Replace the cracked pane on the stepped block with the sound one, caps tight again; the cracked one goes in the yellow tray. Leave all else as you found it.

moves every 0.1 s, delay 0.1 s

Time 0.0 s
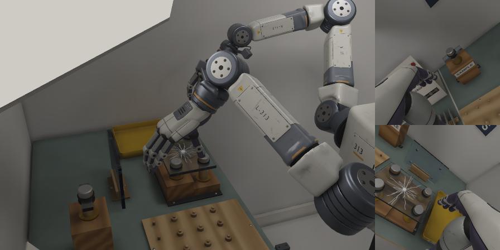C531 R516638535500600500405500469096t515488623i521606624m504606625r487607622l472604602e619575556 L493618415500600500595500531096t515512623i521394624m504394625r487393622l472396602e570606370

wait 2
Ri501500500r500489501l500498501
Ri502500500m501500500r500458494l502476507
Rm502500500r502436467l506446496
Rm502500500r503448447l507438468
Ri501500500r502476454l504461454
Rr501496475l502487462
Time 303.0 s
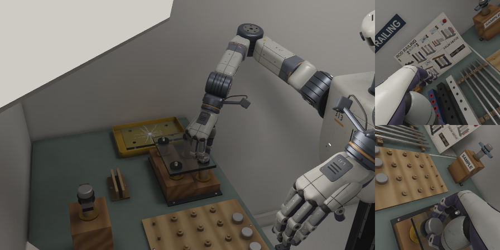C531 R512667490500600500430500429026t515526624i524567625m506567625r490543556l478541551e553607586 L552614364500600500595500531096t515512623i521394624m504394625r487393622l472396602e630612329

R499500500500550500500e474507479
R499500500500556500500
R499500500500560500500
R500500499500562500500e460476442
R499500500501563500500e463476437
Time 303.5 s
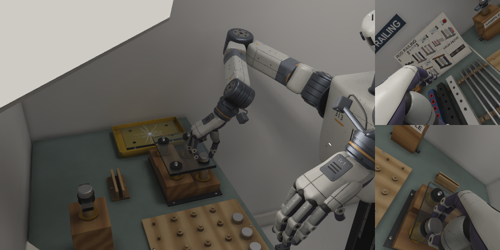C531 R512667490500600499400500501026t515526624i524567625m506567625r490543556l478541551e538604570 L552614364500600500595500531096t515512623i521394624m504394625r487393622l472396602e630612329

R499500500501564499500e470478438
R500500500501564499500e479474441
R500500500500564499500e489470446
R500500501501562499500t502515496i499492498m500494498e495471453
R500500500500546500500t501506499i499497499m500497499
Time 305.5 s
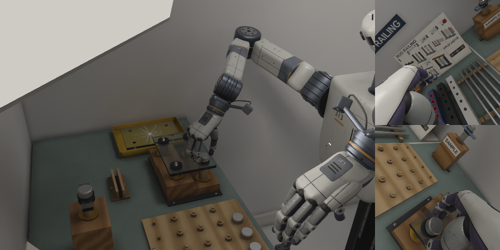C531 R512667490500600500440500420044t515517625i523576625m506576625r490540566l478540559e553609587 L552614364500600500595500531096t515512623i521394624m504394625r487393622l472396602e630612329

R499499500499456500500
R499500500499456500500
R499500500500453500500
R500500500500447500500
R500500499500443500500
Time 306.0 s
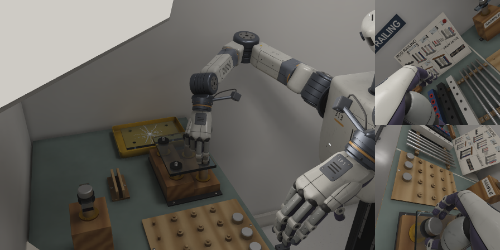C531 R512667490500600500503500400044t515517625i523576625m506576625r490540566l479540559e547612583 L552614364500600500595500531096t515512623i521394624m504394625r487393622l472396602e630612329

R500500499499439500500e465499463
R500500499500437500500
R500500500500437500500e466496454
R501501500500437501500
R500500500500437501500e474497454
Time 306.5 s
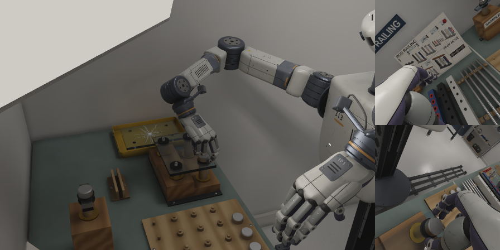C531 R512667490500600499586500449044t515517625i523576625m506576625r490540566l479540559e532612563 L552614364500600500595500531096t515512623i521394624m504394625r487393622l472396602e630612329

R500500500501437501500
R499500500501437501500e483491458
R500501500501437501500t500510500i500490500m501491500e489478460
R500500500501436501500t500504500i500498500m500499500e495469465
R500499501502445501500i500498500m500498500
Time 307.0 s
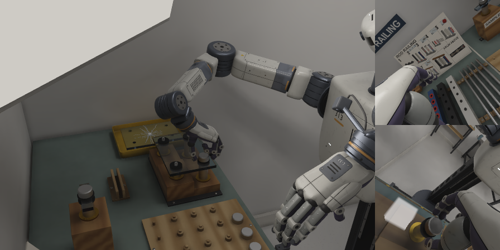C531 R512667489500600499582501558033t515523625i523570626m506571625r490540566l479540559e525605544 L552614364500600500595500531096t515512623i521394624m504394625r487393622l472396602e630612329

R500499501501467500500t500505500i500494500m500495500
Rt500505500i500495500m500495500
R499501501500498500500t500505500i500494500m500495500
Rt501505498i500498499m500499499
R500500500500501500500t502511497i500495498m500496498r500501498l500500498
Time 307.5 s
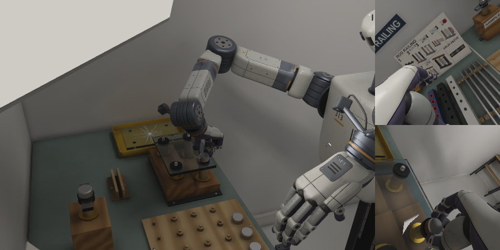C531 R512667490500600500561500579029t514524625i524567626m506568626r490540566l479540559e524603541 L552614364500600500595500531096t515512623i521394624m504394625r487393622l472396602e630612329

R500500500500519500500t502518495i499492497m500493497r500500497e501500504
R500500500500541500500t502519495i499491498l501500497
R500500501500558500500r500500497e506503522
R500500501500562500500m500493498r500500497l501500498
R500500500500563500500r500500497l500500498e513503536
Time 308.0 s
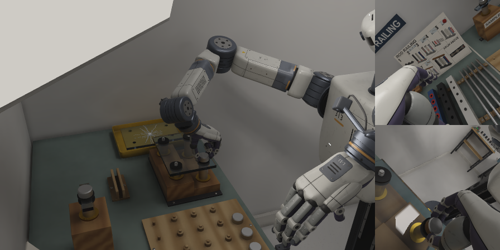C531 R512667490500600500593500536026t514526624i524566625m506568625r490540562l479540556e526605548 L552614364500600500595500531096t515512623i521394624m504394625r487393622l472396602e630612329

R500500500500563500500t504517496r500500497l500500498
R500500500499563500500e523502546
R500500501499563500500r500501497l500501498
R500500500500563500500e532501548
R500500500500562500500
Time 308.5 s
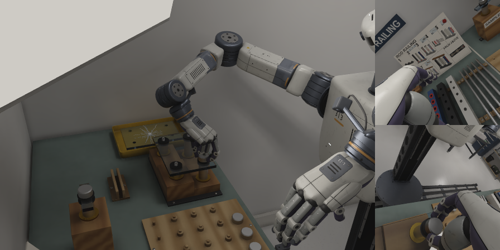C531 R512667490500600500578500438026t514526624i524567625m507568625r490540559l479540553e537606569 L552614364500600500595500531096t515512623i521394624m504394625r487393622l472396602e630612329

R500500500500561501500r499501498l500501498e536498541
R500500500499559501500
R500500500499553500500
R500500500499546500500r500502499e523494518
R500500500500541500500
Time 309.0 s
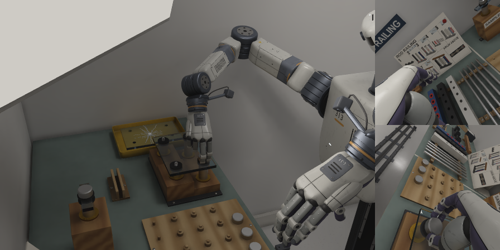C531 R512667490500600500488500401026t515526624i524567625m507568625r490542556l478542551e551606584 L552614364500600500595500531096t515512623i521394624m504394625r487393622l472396602e630612329

R501500500500540500500e511495507
R501500500500540500500e505505505
R500500500500540500500e498511501
R500501500501541500500e491512497
R500500500501545500500t505517495m499492497e482512488
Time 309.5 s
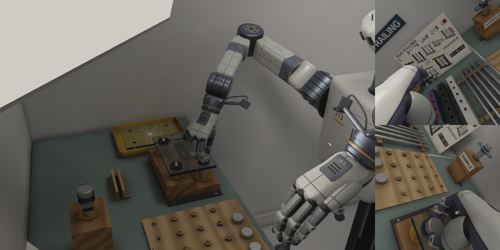C531 R512667490500600500435500424026t514526624i524567625m507568625r490543556l478542551e553607586 L552614364500600500595500531096t515512623i521394624m504394625r487393622l472396602e630612329

R499500500500550500500e474507479
R499500500500556500500
R499500500500560499500
R500500499501563499500e458476441
R499500499501564500500e462476436
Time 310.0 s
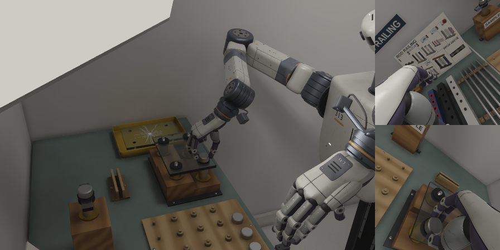C531 R512667490500600499400500501026t516526624i524567626m506567624r490543556l478542551e538605570 L552614364500600500595500531096t515512623i521394624m504394625r487393622l472396602e630612329

R499500499501564500500e469479437
R499500500501564499500e479475440
R500500500501564499500e488468443
R499500500501563499500t502515497i498492498m500495499e495468450
R499500500501547499500t501506499i499497500m500498500
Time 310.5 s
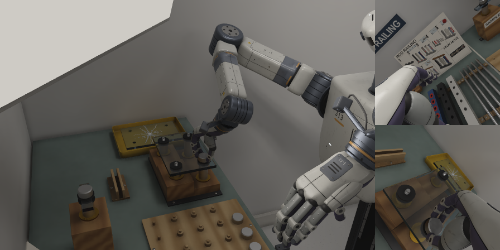C531 R512667490499600499450501587026t516526624i524567625m506567624r490543556l478542551e529592543 L552614364500600500595500531096t515512623i521394624m504394625r487393622l472396602e630612329

R499500500501524499500t500499500i500501500m500501500
R500500501501490499500t501497500i500503500m500502500
R500500500500461499500t501496500i500505500m500504500
R501500500500443499500t501494500i500508500m500508500r500499504l500500502e512497532
R501500500500437500500t500494500m501506500l500499503
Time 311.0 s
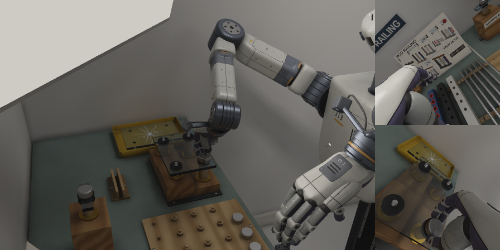C531 R512667489500600499449500586034t515522624i524571626m505570625r490543556l478542551e531590546 L552614364500600500595500530096t515512623i521394624m504394625r487393622l472396602e630612329

R501500501500437500500t500497500r500498507l501497504e521505551
R500500500500437500500l501498505
R500500500500437500500r500500504l500500503e531521563
R500500500500438500500r500500502l500500503
R500499501499441501500r500500502e537528555
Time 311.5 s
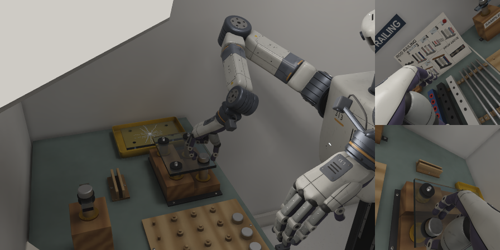C531 R512668489501600500400501500043t515518624i524576626m506575625r490541564l478540557e543597573 L552614364500600500595500530096t515512623i521394624m504394625r487393622l472396602e630612329

R500499501499447501500
R500500501499451500500l500500502
R499501500500455499500r500499501
R498500500499457499500
R498499500499458500500l501500500e503520508
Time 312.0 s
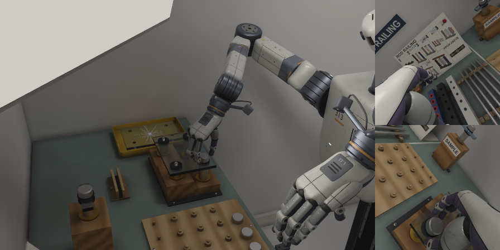C531 R512668490501600501439501421043t515518624i524576626m506575625r490540566l478539560e553606586 L552614364500600500595500531096t515512623i521394624m504394625r487393622l472396602e630612329

R499499500499457501500e496524502
R500501501500457500500e490521497
R499501500500454500500
R499500500500449500500
R500500499499445500500
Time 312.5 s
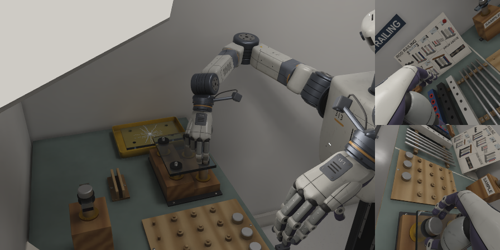C531 R512667490500600501509501400043t515518624i524576626m506575625r490540566l479539560e548614583 L552614364500600500595500531096t515512623i521394624m504394625r487393622l472396602e630612329

R500500499499440500500
R500500499500437500500e465498460
R500500499500437500500
R500500499501437500500e468495452
R500500500501436500500
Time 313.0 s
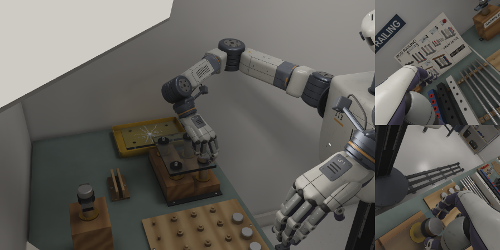C531 R512667490500600499584499446043t515518624i524576626m506575625r490540566l479539560e532614564 L552614364500600500595500531096t515512623i521394624m504394625r487393622l472396602e630612329

R500500500501437501500e477494454
R500501500501437501500e483489458
R500500500501437501500t500507500i500492500m500494501e489474460
R500500501501436501500t500503500i500498500m500499500e494467463
R500499501501442501500t500508499i499496499m500497499r500500499l500500499e499468472
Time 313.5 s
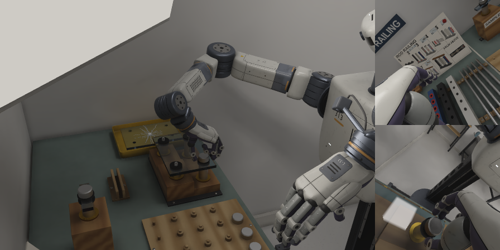C531 R512667489500600499589500545037t515521624i524572626m506573625r490540566l479539560e525606545 L552614364500600500595500531096t515512623i521394624m504394625r487393622l472396602e630612329

R500500501501462500500t500504500i500494500m500495500r500501500l500499500
R499500500501484500500i500495500m500496500l500500501
R499500501500497500500t499498500i500496500m500496500r500500501l500500501
Rt500501500m500499500
Rt500508498i499495499m500497499r500500499l500500499
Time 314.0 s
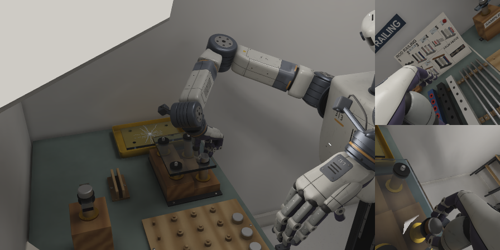C531 R512667490500600500561500579031t515523625i524568626m506569625r490540566l479539560e525602541 L552614364500600500595500531096t515512623i521394624m504394625r487393622l472396602e630612329

R500500500500515500500t501516496i499493498m500495498r500500497l501500497
R500501500500537500500t502519495i499492498m500493497e502502510
R500500500500555500500t502517496i499492498r500500497
R500500500500562500500i499492498m499493498r500500497l501500497e508503527
R500500500500562500500
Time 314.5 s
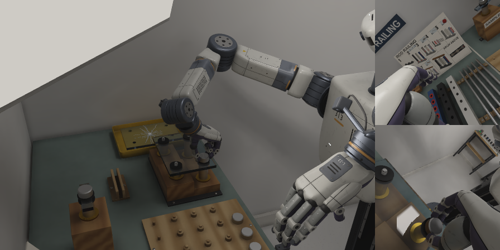C531 R512667490500600500592500540027t515525624i524567625m507568624r490540563l479539557e526604547 L552614364500600500595500530096t515512623i521394624m504394625r487393622l472396602e630612329

R500500500500562500500r500500497e517503541
R500500500499563500500i499491498m500492498r500500497l500500498
R500500500499563500500e526504548
R500500500499562500500r500501497l500500498e530510550
R500500500500562500500
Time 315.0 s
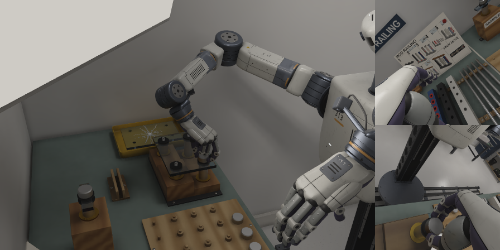C531 R512667490500600500581500441027t515526624i524567625m506568625r491540559l479539554e536606568 L552614364500600500595500531096t515512623i521394624m504394625r487393622l472396602e630612329

R500500500500561500500
R500500500500559500500r499501499l500501499e534501536
R500500500499555500500
R500500500499549501500
R500500500500543500500t503516496r500501499l500501499e518493514
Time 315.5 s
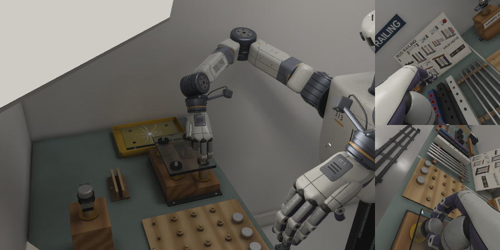C531 R512668490500600500490500401026t515526624i524566625m507568625r490541557l479540552e551608584 L552614364500600500595500531096t515512623i521394624m504394625r487393622l472396602e630613329

R500500500500541500500e511497508
R500501500501540499500e504503504
R500501500500541500500e499510502
R500500500500543500500e492512497
R500500500500547500500
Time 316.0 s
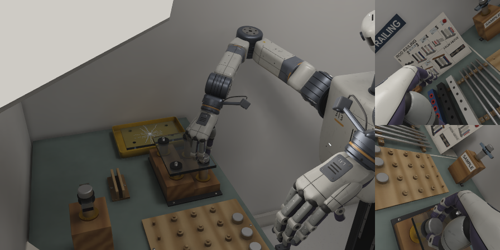C531 R512668489500600500435500424026t515526624i524566625m507568625r490542556l478541551e553609587 L552614364500600500595500531096t515512623i521394624m504394625r487393622l472396602e630612329

R499500500501551500500
R499500500501555500500
R500500500501560500500
R500501500500562500500
R499500500500563500500
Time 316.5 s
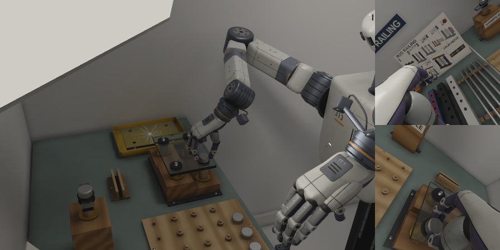C531 R512668489500600500401500512026t515526624i525566625m507568625r490542556l478541551e538603569 L552614364500600500595500531096t515512623i521394624m504394625r487393622l472396602e630612329

R500500501500563499500e470487441
R500500500500564499500t506516496m499492497r500501500l500501500e479476441
R500500501501564499500e489466444
R500500501501562500500t508514497i497493498m500493498e496468452
R500499501501546500500t504506499i499497499m500497499
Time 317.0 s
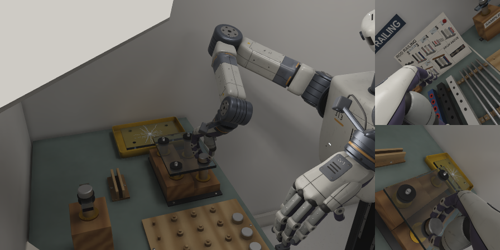C531 R512668490500600500459500591025t510526624i525566625m506566625r490543556l478542551e529592543 L552614364500600500595500531096t515512623i521394624m504394625r487393622l472396602e630612329

R499499500500524500500t501499500i500501500m501502500r500499500l500499500
R498500500499491500500t502497500i500502500m500504500
R499500500499462500500t501496500i500504500m500505500
R501500500500443500500t503493500i500509500m500509500r500498502l501499502e512496532
R501500501500438500500t504493500i499507499m500506500r500499506l501499505
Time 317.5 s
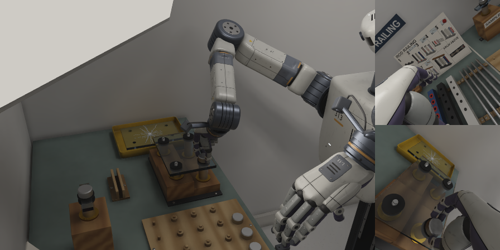C531 R512668489500600500450500587033t511522624i525570626m506571625r490542556l478541551e531590546 L552614364500600500595500530096t515512623i521394624m504394625r487393622l472396602e630612329

R501500501500437500500t503496500i499505499r500499506l501499505e521504551
R500500500500437500500t502505500i499495500m500497500r500500508l501499507
R500500500500437500500m500494501e531520563
R501500500499439501500t501507500i499498500m500498500r500500502l500500502
R500499500499456501500i500495500m500495500r500500501l500500501
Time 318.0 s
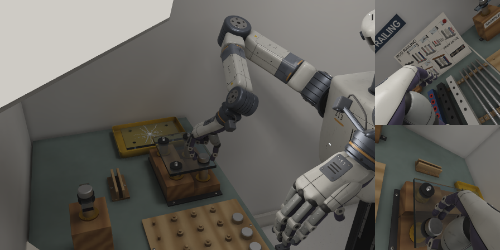C531 R512668490501600501400501501034t515522624i524571625m506572626r490540566l479539560e543597572 L552614364500600500595500531096t515512623i521394624m504394625r487393622l472396602e630613329

R500499500499478501500t500503501i500495500m500494500
Ri500496500m500495500
Rt500499500i500499500m500498500
Rt501507498i499497499m500499499r500500499l500500499
R500500501500508500500t502515496i499493499m500495498r500500497l500500497
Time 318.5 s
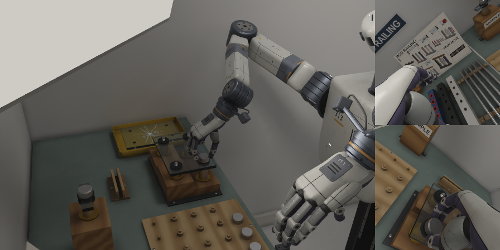C531 R512668489500600500404500472029t515524624i524568625m506568625r490540566l479539560e546600578 L552614364500600500595500531096t515512623i521394624m504394625r487393622l472396602e630612329

R500500500500529499500t503524493i498489497m499490496l501500497e480493475
R500500500500550499500t503527491i498486496m499488495r500500497
R499500499500561500500t504527491i498484495m499486495r500500497l501501497e464482440
R499499499501563500500t508527491e470479437
R499499500501564500500t512527491r499500497e476481439
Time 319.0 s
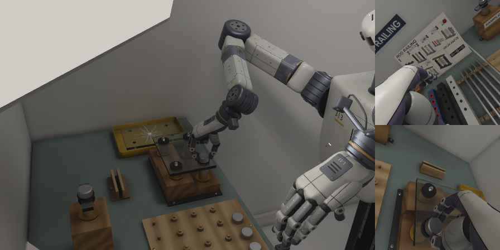C531 R512668489500600499406500534024t507527623i525566625m506567625r491540562l479539556e534594558 L552614364500600500595500531096t515512623i521394624m504394625r487393622l472396602e630612329

R500499501501564500500t516527491i497488496r499500497l500500498
R501499501500563500500t518524493i497490497m499488496l500500498e487494458
R499499498500555500500t520520494i497490497m500493497r500501497l500500498
R496498496500534500500t519514497i497491498m500499500l500501498e496497481
R495498497500514500500t517509499i498493498m500503501e499497492
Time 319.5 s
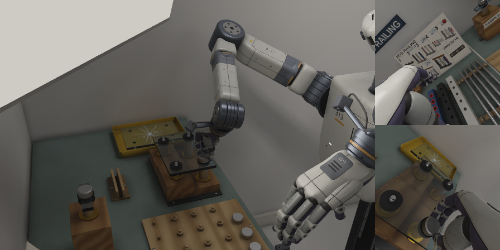C531 R513668490500600501475499597017t505532622i524566625m506560623r490541558l479540553e528592540 L552614365500600500595500531096t515512623i521394624m504394625r487393622l472396602e630612329

Rt510503500i499495499r500501499
R494499498t510501501i500496499m501501500r500501499l500501499
Rt509500501i500497499m501501500
Rt504501500i500499500m500499500
Rt499502499i499500500m499500500r500499501l500499501
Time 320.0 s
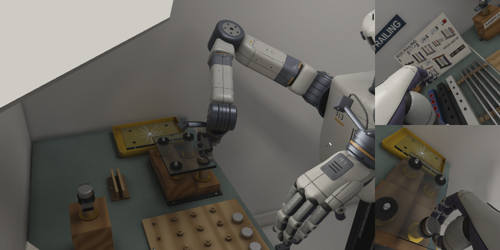C531 R513668490500600501481499598024t507527624i524568626m506564624r490542556l478542551e528591539 L552614364500600500595500531096t515512623i521394624m504394625r487393622l472396602e630612329

Rt498501499i500502500m499501500
Rt499498500i500504500m500504500
Rt505490501i500510500m500511500r500500503l500500502
Rt510489501i500506500m501512500r500500504l500500503
Rt510491501m501509500r500499503l501499503
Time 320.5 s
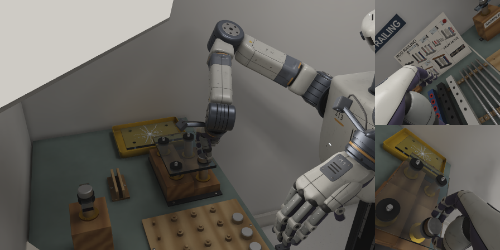C531 R512667489500600500481500598036t507522623i524575626m505572625r490541559l478541553e528591539 L552614364500600500595500531096t515512623i521394624m504394625r487393622l472396602e630612329

Rt506497500m501502500r500501504l501498503
Rt502501500r500500504l501498503
Rt501500500i500501499m500500501l501499503
R500494500i500501500e504492499
R500485499i500501500r500500502e508482498
